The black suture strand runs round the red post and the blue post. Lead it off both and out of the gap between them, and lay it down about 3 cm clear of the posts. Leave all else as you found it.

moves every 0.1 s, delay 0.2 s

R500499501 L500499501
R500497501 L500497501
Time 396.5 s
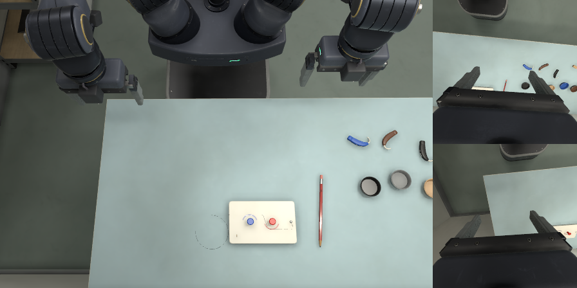C573 R444662318500600500600500500110e432627392 L558659327500600500600500501110e569625401

R500492501e500493499 L500492501e500493499
R500485501e500484500 L500485501e500484500
R500478501e500479500 L500478501e500479500
R500474501e501480498 L500474501e499479498
R500474501e501479498 L500474501e499479498
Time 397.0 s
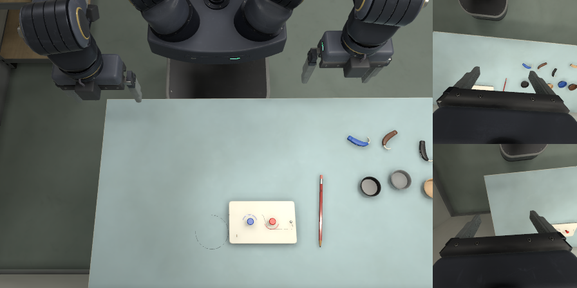C573 R444657318500600500600500500110e432623392 L558655327500600500600500501110e569621401

R500476501e501479499 L500476501e499479499
R500478501e500479499 L500478501e500479499
R500478501e500479499 L499478501e500479499
R500479501e500479499 L500479501e500479499
R500477501e501479499 L500478501e499479499
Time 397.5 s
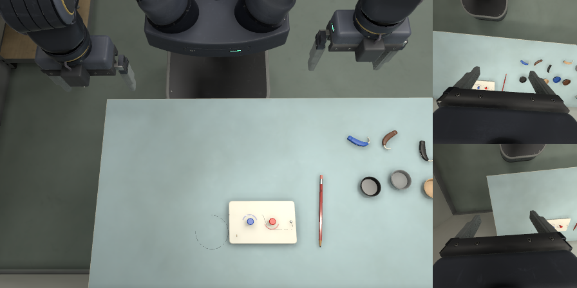C573 R444644318500600500600500500110e432612391 L558642327500600500600500501110e568610401

R500479501e500480500 L500479502e500480500
R500481501e500480500 L499480501e500480500
R499485502e499479502 L500485501e501479501
R500491501e499486502 L500492501e501486501
R500497501
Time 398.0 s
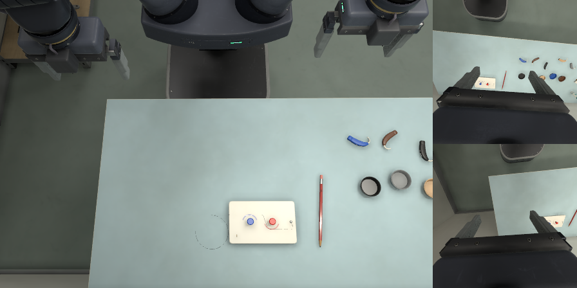C573 R444633318500600500600500500110e432600391 L558631327500600500600500501110e569598401

hold
hold
hold
L499500501
L496504496500496501500
L491510489500492501495
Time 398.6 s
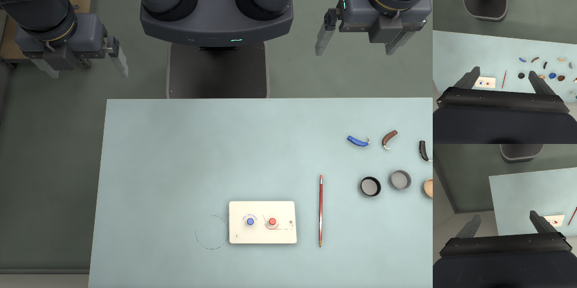C573 R444632318500600500600500500110e432597392 L558630327500600500600500501110e569595401

L485517482499488502500
L480522477499485503491
L478524475499483503500
L477526473499482503488
L478525474499482503500
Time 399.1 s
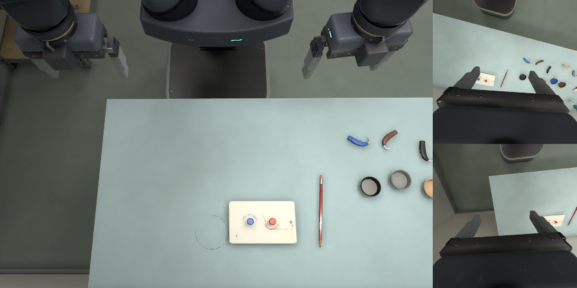C573 R444632318500600500600500500110e432597392 L552637320497600499598503518110e566596395

L478525474499482503496
L478525473499482503500
L478526473498482504497
L478526473498482504500
L478525474499482503496
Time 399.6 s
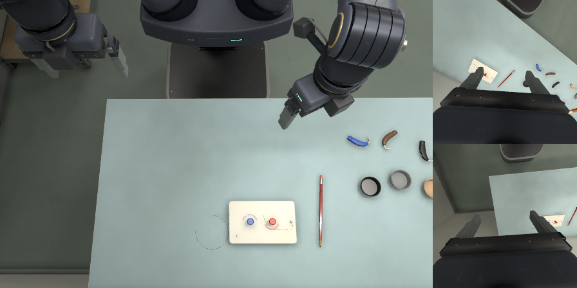C573 R444632318500600500600500500110e432597392 L539651304492600497586508550094e560601383

L478525473499482503500
L478525473499482503496
L478525473499482503500
L479525473498482503497
L479525473498482504500
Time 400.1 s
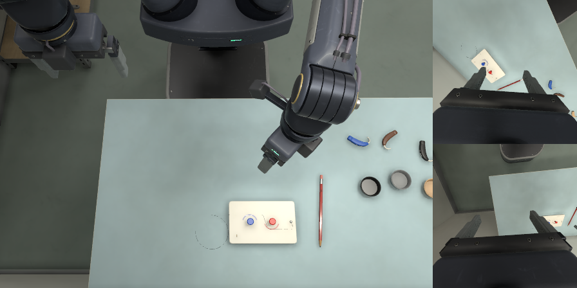C573 R443632318500600500600500500110e432597392 L527666289488599492563513576083e552609370

L479525473499483504497
L480525474499483503500
L481523476499483503500
L484518481499487502500
L490511488499492501500
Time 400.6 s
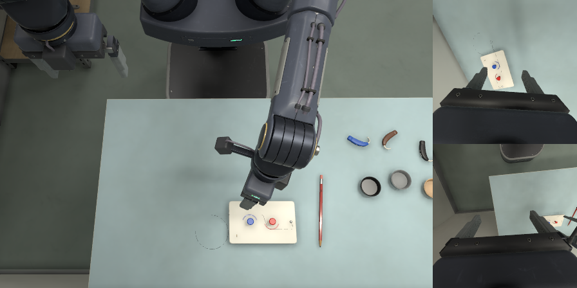C573 R443632318500600500600500500110e432596392 L516680274486598486534517592077e542622358

L496505494499496501500
L499501498499498501497
L500500500499499500497
L500499501
L501499501500500500497
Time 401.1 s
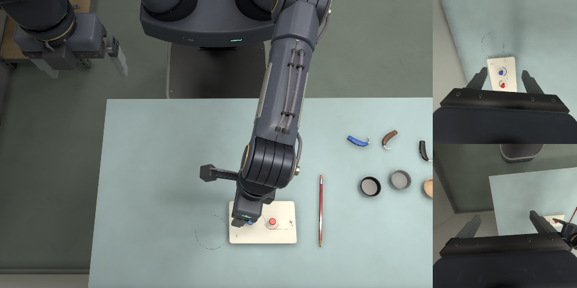C573 R443632318500600500600500500110e432596392 L511686267486598484519519596077e537631353

hold
hold
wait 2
L501499502
L501498503
hold
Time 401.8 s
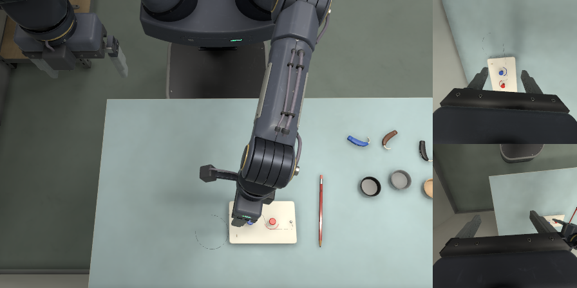C573 R443632318500600500600500500110e432596392 L511686267486598483519519596074e537631353

hold
hold
L498502501501500503497
L495505500502499507487
L492509499503497511500
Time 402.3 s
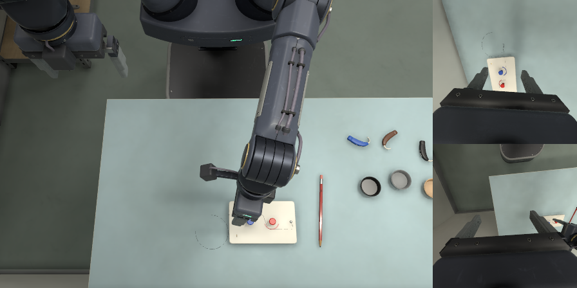C573 R443632318500600500600500500110e432596392 L511686267486598483519519596074e537630354

L488511498504496514478
L487512498505496515500
L487513498505496516490
L487512498505496516500
L487512498505496517491
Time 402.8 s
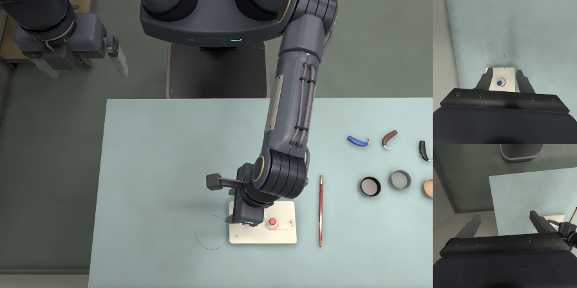C573 R443632318500600500600500500110e432596392 L505691266467594489510516598052e541636350

L487512498505497516500
L487513498505497516496
L486517498503497512500
L487521499502498507500
L490520501501499503500
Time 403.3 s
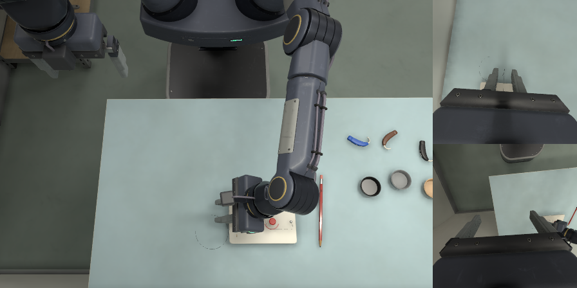C573 R443632318500600500600500500110e432596392 L498698264441581494500507600029e546647345

L495516501
L498508501
hold
hold
L501499502500500500471
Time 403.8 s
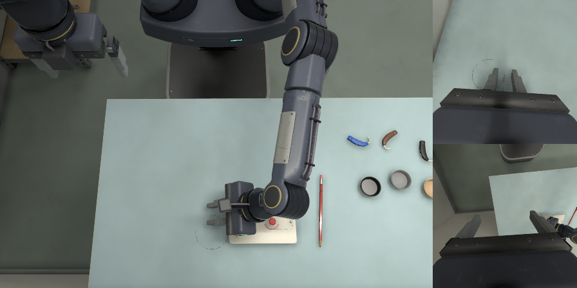C573 R443632318500600500600500500110e432596392 L494708264436577494497505600029e546653344

hold
hold
L500499501
hold
hold
L500498502
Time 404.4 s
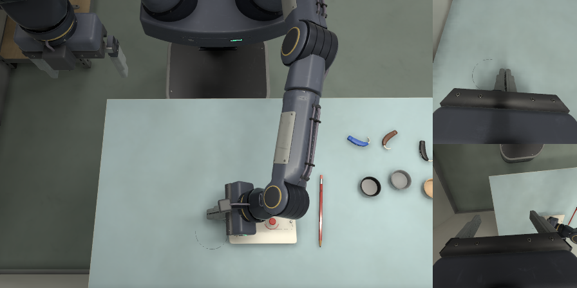C573 R443632318500600500600500500110e432596392 L494708264436577494497505600000e546653344

L501491502499498501500
L502483501499496501500
L504475499498493501500
L504473497498491501500
L503476497498491501500
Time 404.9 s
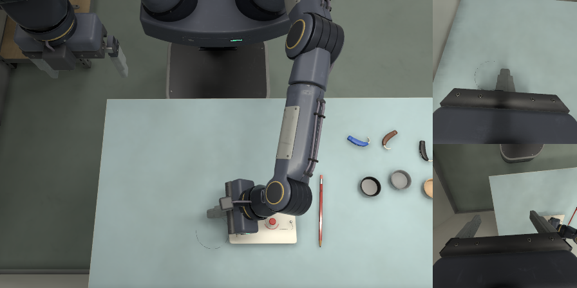C573 R443632318500600500600500500110e432596392 L494703263436576491493506600000e547649345

L502485498499493501500
hold
L501498501
L501499502499500500500
hold
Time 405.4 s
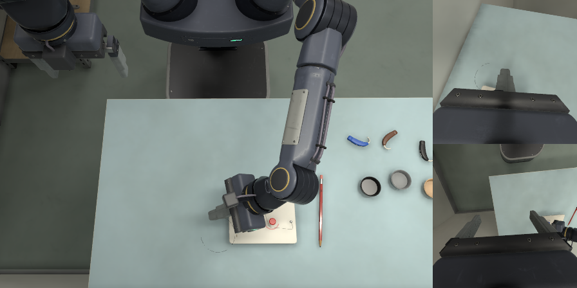C573 R443632318500600500600500500110e432596392 L495695262436575481481508598000e550639349

hold
hold
hold
L500499501
hold
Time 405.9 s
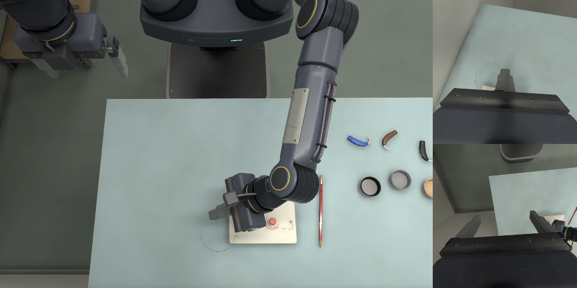C573 R443632318500600500600500500110e432596392 L496694262436575481481509598000e550638349

hold
L500499496500497500500
L501499491499493501500
L502498486497489501500
L504497481496486501500
L503498478496485502500
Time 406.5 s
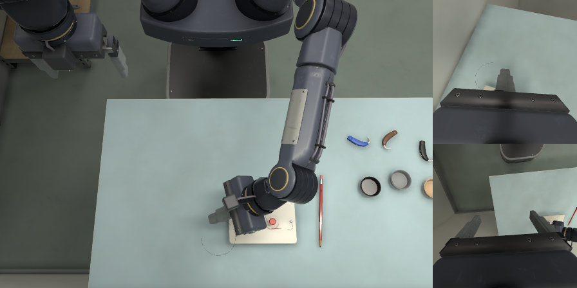C573 R443632318500600500600500500110e432596392 L496694259437574476474510596000e550638349

L504500476496483502500
L506505475496483502500
L507509473496483502500
L509514472496483502500
L510515472496484502500
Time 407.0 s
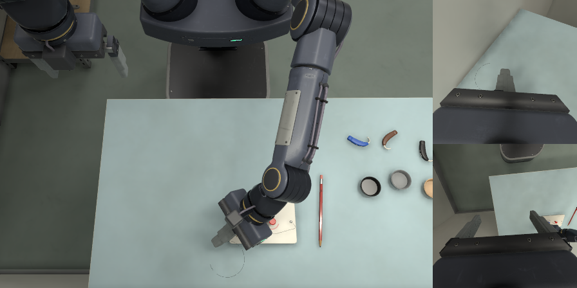C573 R443632318500600500600500500110e432596392 L498696246446570453447515583000e548638349

L511516475496487501500
L512515478497490501500
L512513482498493501500
L510510487499495500534
L505505494
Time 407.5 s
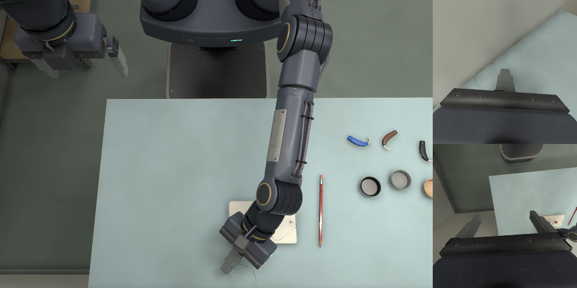C573 R443632318500600500600500500110e432596392 L504704231457565437428517567000e542649345

L502501499
hold
hold
hold
hold
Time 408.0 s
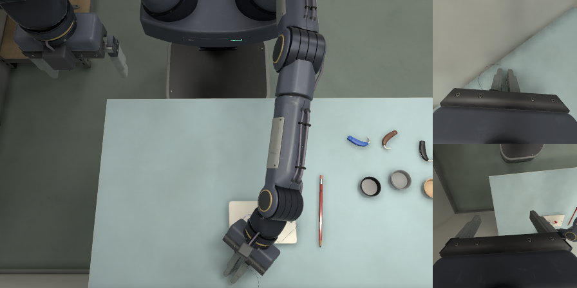C573 R443632318500600500600500500110e432596392 L506706228459565436426518565018e541656343

hold
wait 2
L502489504
L504478508500500501503
L507470513
L509470518500500500519
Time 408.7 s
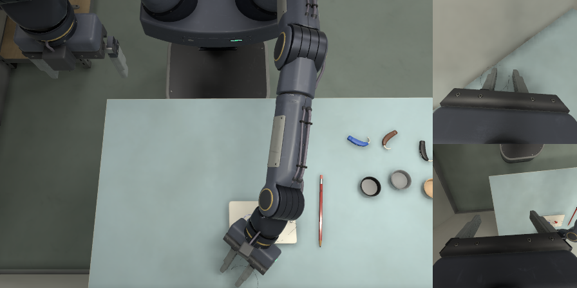C573 R443632318500600500600500500110e432596392 L506703229459565436426518565034e542655344

L515472528
L520476539500500500536
L523480545
L522482545500500500526
L523482545
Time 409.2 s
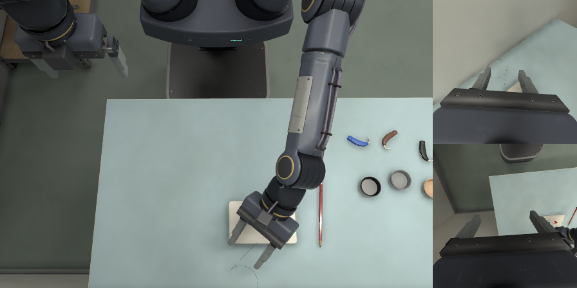C573 R443632318500600500600500500110e432596392 L514689244459564435425518564068e551629353

L523482545501501500519
L522483543
L521483541501500500509
L516487532
L511491522
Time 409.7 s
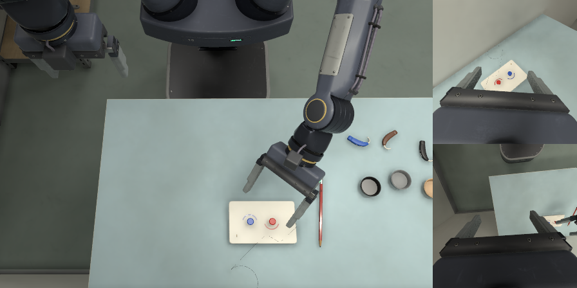C573 R444632318500600500600500500110e432597392 L526680267459564435426518564109e566610373

L506496511
hold
hold
L500499501
hold
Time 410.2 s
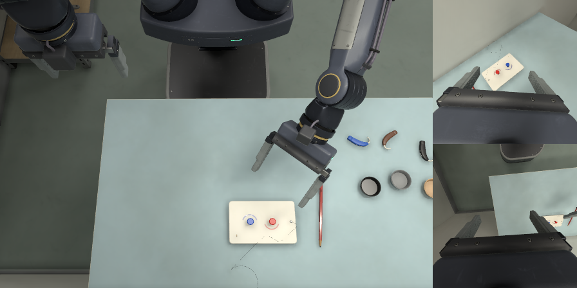C573 R444632318500600500600500500110e432597392 L530676275459564435425517564110e570604382

hold
hold
hold
hold
hold
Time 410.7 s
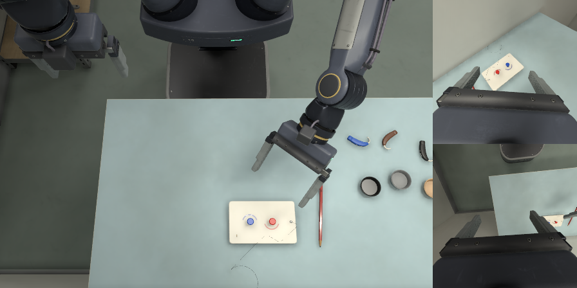C573 R444632318500600500600500500110e432597392 L530676275459564435425517564110e570604382

hold
hold
hold
hold
hold
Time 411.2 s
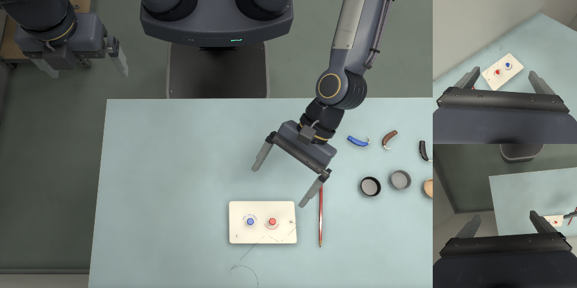C573 R444632318500600500600500500110e432597392 L530676275459564435425517564110e570604382

done
